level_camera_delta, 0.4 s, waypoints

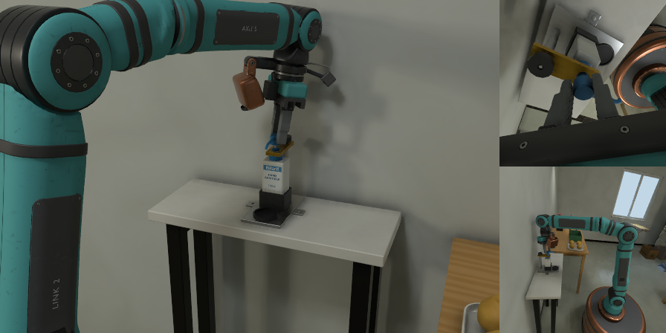R 57 337 1075, -15 99 -5, 29 0 -96, 25. Camera 506, 0 35 94, 100 1 0

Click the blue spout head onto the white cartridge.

R499520499500500500489
